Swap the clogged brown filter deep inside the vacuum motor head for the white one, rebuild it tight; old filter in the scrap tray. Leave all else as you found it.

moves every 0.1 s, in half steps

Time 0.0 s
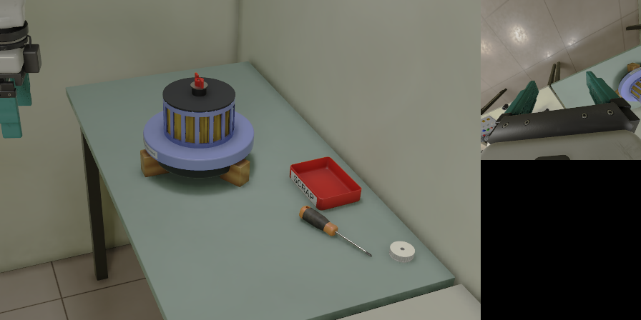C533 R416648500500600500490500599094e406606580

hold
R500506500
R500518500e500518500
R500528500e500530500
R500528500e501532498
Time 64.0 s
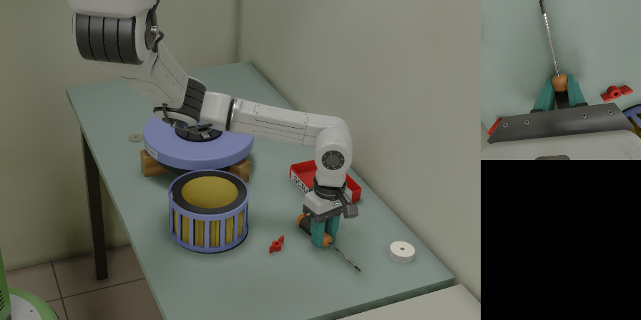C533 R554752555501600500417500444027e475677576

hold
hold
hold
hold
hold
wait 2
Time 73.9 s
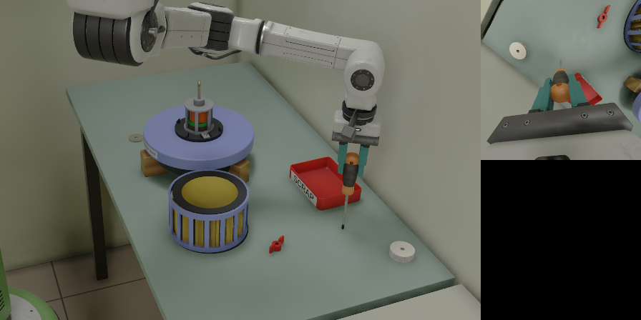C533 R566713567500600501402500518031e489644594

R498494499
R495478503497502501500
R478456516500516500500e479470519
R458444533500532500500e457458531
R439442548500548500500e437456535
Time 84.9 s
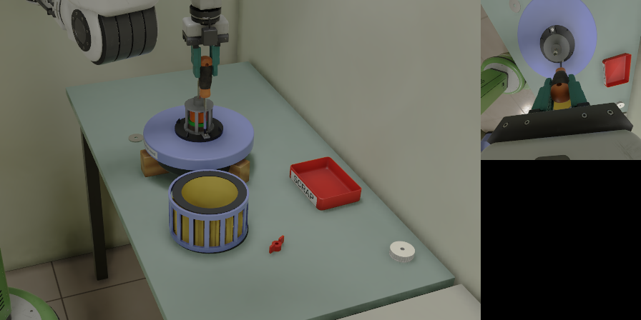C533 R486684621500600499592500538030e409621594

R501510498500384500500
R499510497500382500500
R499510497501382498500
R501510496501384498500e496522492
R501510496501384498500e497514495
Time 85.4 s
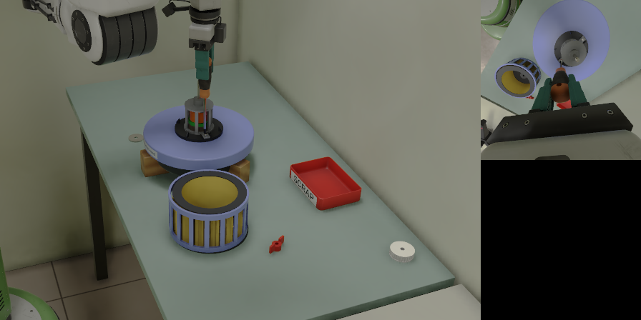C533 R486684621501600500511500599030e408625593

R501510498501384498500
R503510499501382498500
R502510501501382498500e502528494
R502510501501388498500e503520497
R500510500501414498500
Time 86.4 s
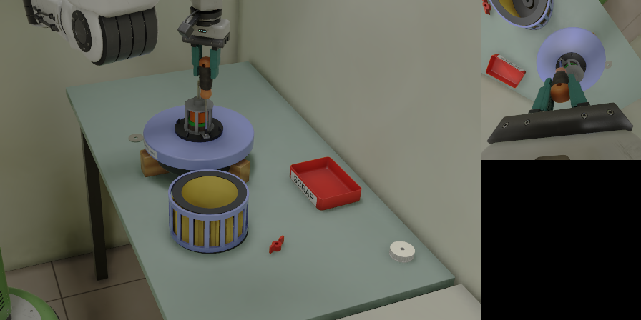C533 R487684620501600501403500525030e409632592

R499510502502430501500e501516496
R499510502502400501500e505518497
R499510502501386503500e508526496
R499510502501388503500e509526497
R502506501500414500500e507520498
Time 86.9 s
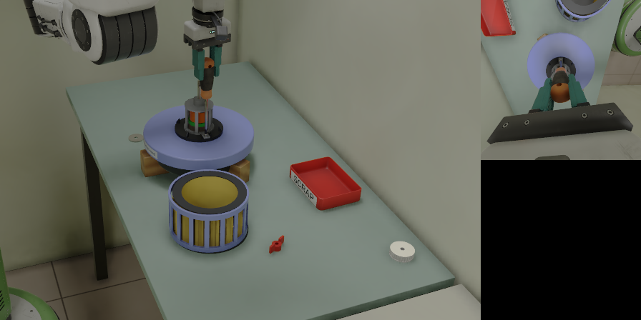C533 R487685620499600501420500441030e411636591

R499506502500444500500
R500504500500458500500
R500504500500460500500
R500504500500462500500
R499504502500456500500e503506499
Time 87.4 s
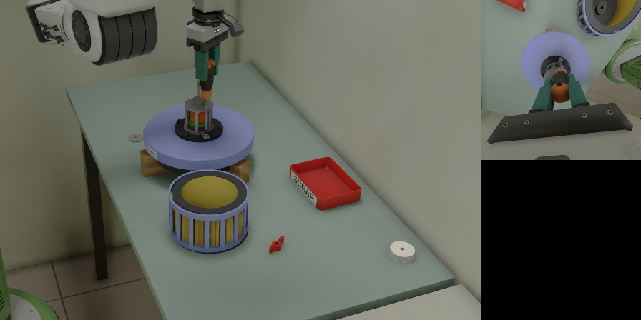C533 R487685621499600501449500414030e412640591

R499504502500430500500
R499504502500410500500
R500504500500434500500
hold
R500504500500494500500
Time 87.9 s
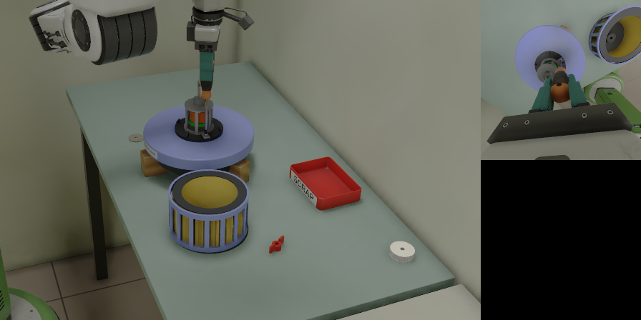C533 R487685621499600500495500400030e413644590

hold
hold
R498498499e495486503
R498492499500508500500e491468508
R498490499500548500500e488454511
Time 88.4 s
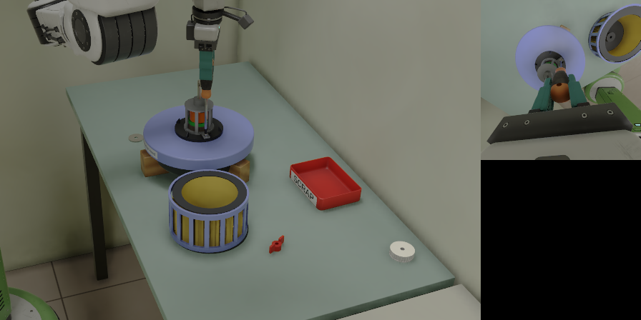C533 R487684621499600500489500401030e412641590

R501494498500590500500e489458509
R501498498500612500500
R499500497500614500500
R498500499500614500500e491476501
R498498499500616500500
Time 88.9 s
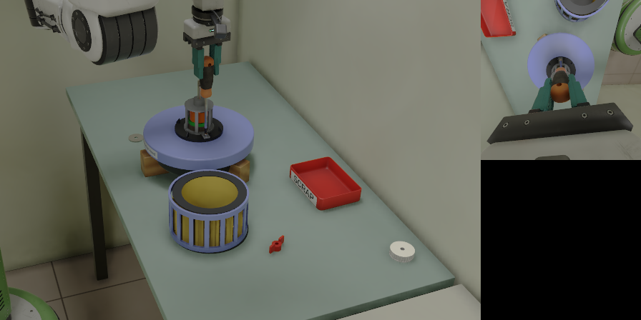C533 R487684621499600501409500458030e410633592

R498498499500616500500
R498500499500614500500e495478503
R497500501500614500500
R497500501500616500500
R498500499500616500500e496482501
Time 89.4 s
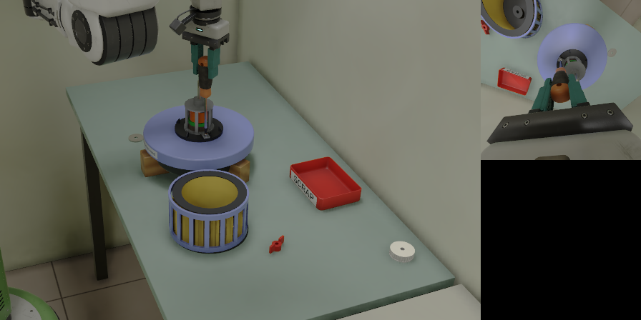C533 R486684620501600501420500559030e408628592

R498500499500616500500
R499498502500616500500
R499500502500614500500e497486501
R499500502500614500500
R499498502500616500500e499486502
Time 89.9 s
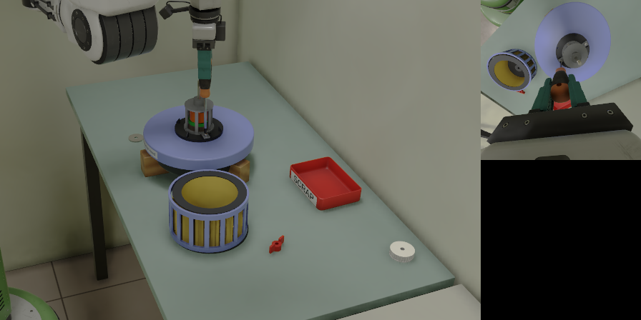C533 R486684621501600500513500599030e408624593

R501498503500616500500
R501500503500616500500e505482506
R502500501500616500500
R502498501501616498500
R502498501501616498500e503488503
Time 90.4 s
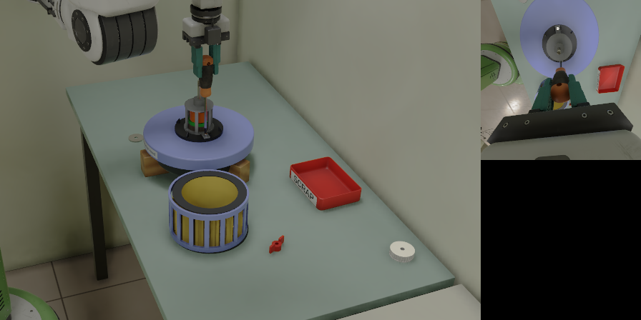C533 R487684621501600499594500535030e409621594

R500502500500606500500
R500506500500568500500
R500510500500518500500
R500508500500456500500
R498504499499410502500e497510497
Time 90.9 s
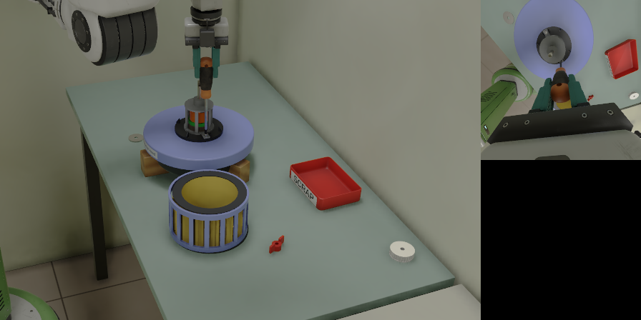C533 R487685621501600499598500518030e409621594

R498504499499388502500
R496504499499382502500e497510497
R497504497500382500500
R497504497500382500500e497510497
R499504497499382502500
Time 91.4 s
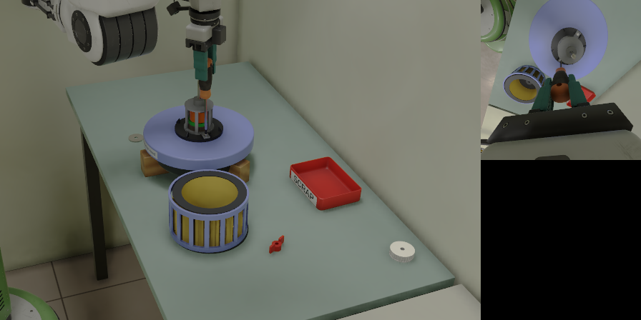C533 R486685621502600500532499595030e408623593

R499504497497384501500
R499504497500384500500e499518496
R499506497500382500500
R501506498498382499500e503520497
R501506498498382499500
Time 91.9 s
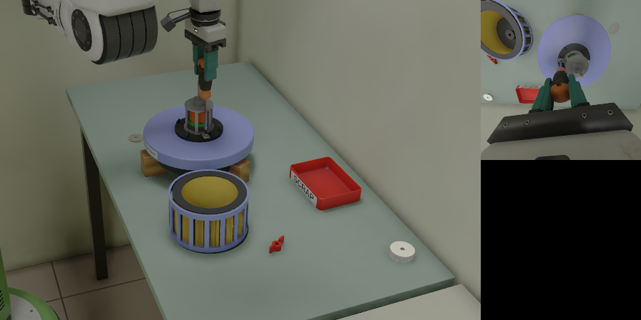C533 R486685621501600501432500573030e408627592

R501506498500382500500e504516499
R501506498500382500500
R502506501498382499500
R502506501500382500500e507524498
R502506501500382500500
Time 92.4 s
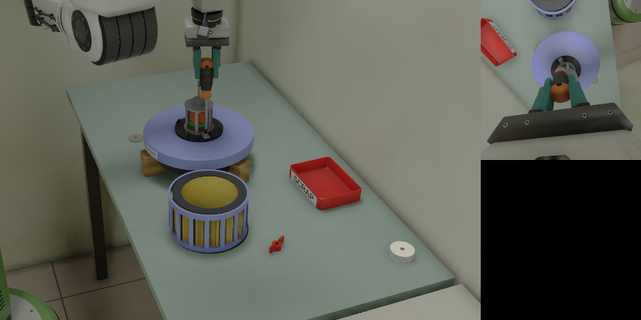C533 R487685620500600501403500475030e410632592

R500506500500382500500e506526495
R500506500500382500500
R500506500500382500500e508526496
R501506503500384500500
R499506502500392500500
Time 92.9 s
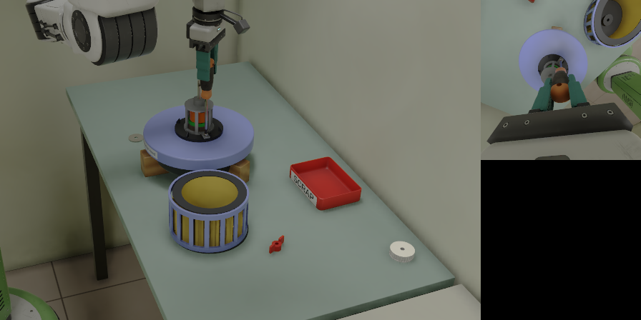C533 R487685621499600500474500403030e412639591

R500506500500430500500
R500506500500472500500e501504498
hold
hold
R500498500
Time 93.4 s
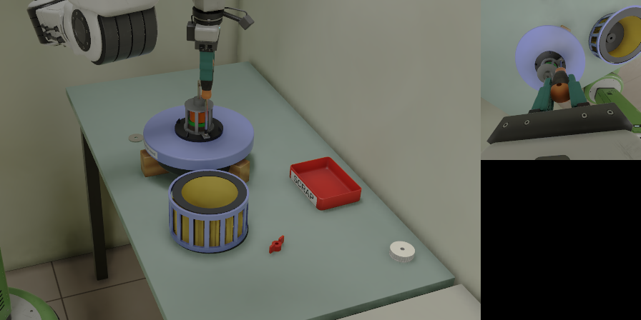C533 R487685621499600500495500400030e412641591

R500492500500506500500
R499492497500546500500e491464508
R499496497500590500500e486446510
R498498499500610500500
R500498500500614500500e494472505
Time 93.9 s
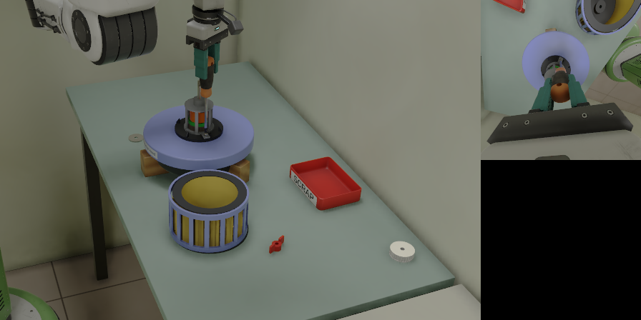C533 R487684621499600501435500424030e411633592

R499498497500616500500
R496498499500616500500
R498500499500614500500e492482500
R498500499500614500500
R497500501500616500500e494480500
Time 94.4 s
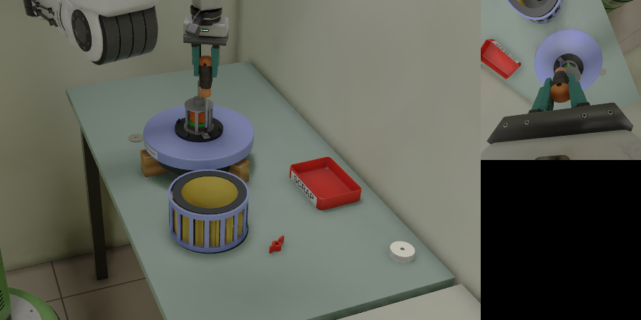C533 R487684620500600501402500520030e409628592

R497500501500616500500
R499498502500616500500e497478503
R500500500500616500500
R499500502500614500500
R499498502500614500500e499484502
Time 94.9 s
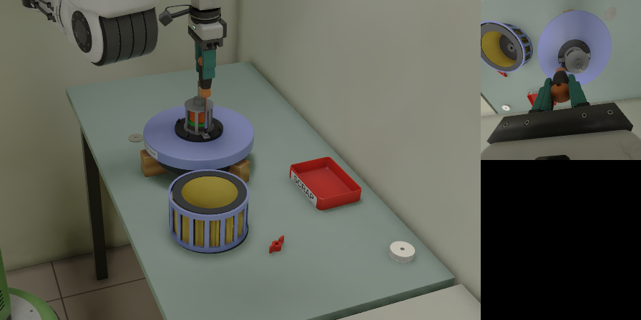C533 R486684621501600500471500596030e408624593

R499498502500616500500
R499500502500616500500
R500500500500616500500e501488503
R502498501501616498500
R501498503501616498500
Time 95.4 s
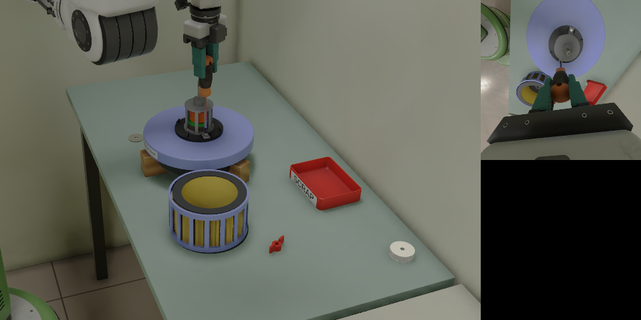C533 R486684621501600499570500571030e408620593

R501500503500614500500e503492503
R502500501502614501500
R503500499500608500500e503488503
R501506498500568500500
R500512500500518500500
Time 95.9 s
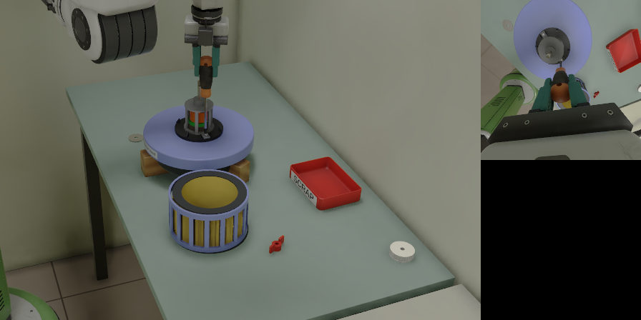C533 R487685621500600499600500497030e410619594

R500510500500458500500
R498504499500410500500e495510496
R496504499500388500500
R498504499500382500500e495512496
R498504499498382499500
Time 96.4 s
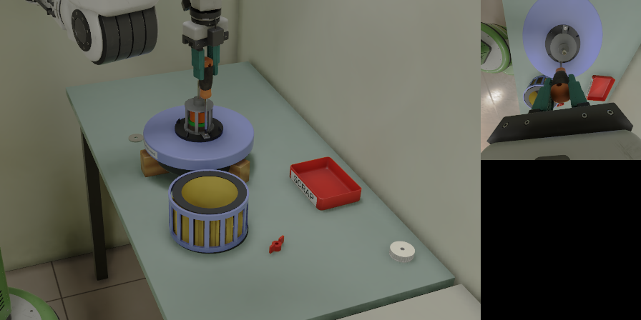C533 R487685621501600499568500573030e409621593

R498506499500382500500e497510497
R499506497500382500500
R499506497500382500500
R499506497500382500500e501514498
R499506497498382499500
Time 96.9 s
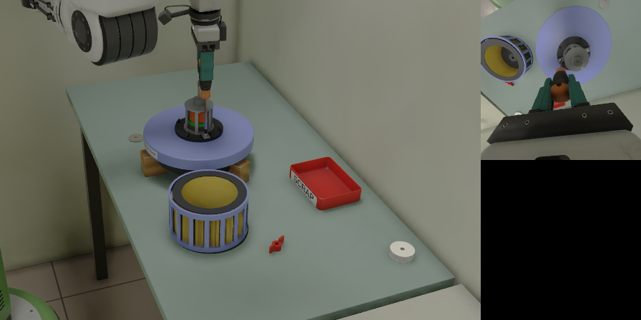C533 R486685621501600501469500595030e408624593

R501506498498382499500
R501506498500382500500e503520497
R501506498500382500500
R500506500498382499500e506516500
R500506500498382499500
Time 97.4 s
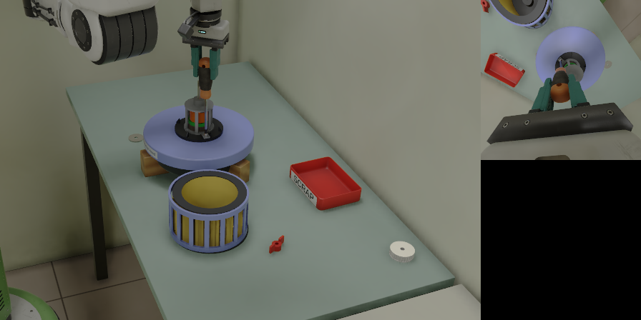C533 R487685621501600501402500518030e409628592

R503506499500384500500
R503506499500384500500e507524498
R502506501500382500500
R500506500500382500500e508526496
R499506502500382500500
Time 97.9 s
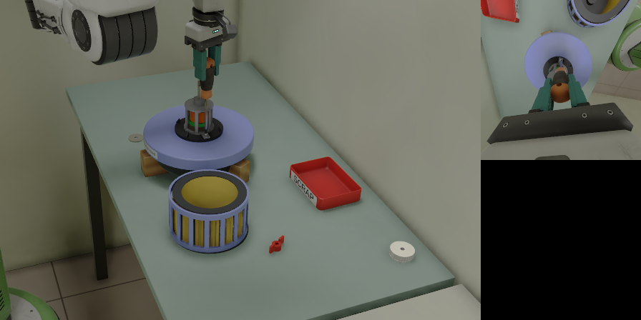C533 R487685620499600501437500423030e411634592

R499506502498382499500e508526496
R499506502500390500500
R500506500500430500500
R500506500500472500500
hold
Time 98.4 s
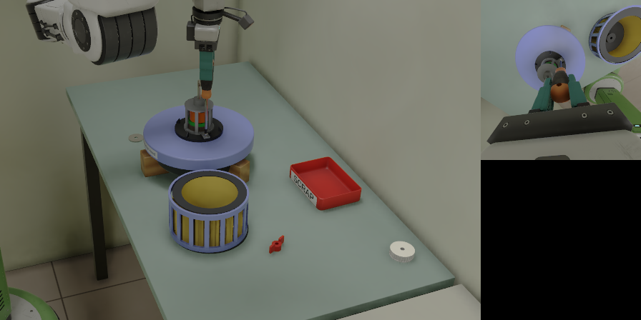C533 R487685621499600500495500400030e412639591

hold
R500498500
R500492500500506500500
R501492498500546500500e496478505
R499496497500590500500
R498498499500610500500
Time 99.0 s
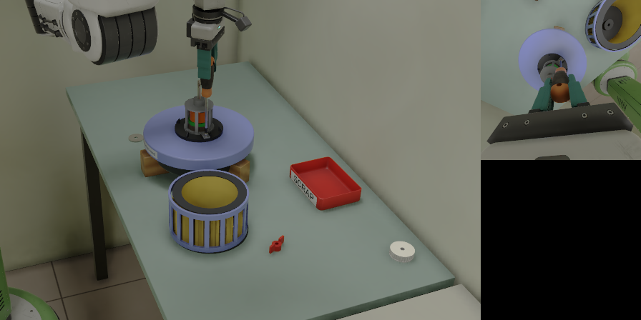C533 R487684621499600501462500407030e411636592

R499498497500614500500e491478501
R498498499500616500500
R498500499500616500500e493478502
R498500499500616500500
R498498499500616500500e493476502
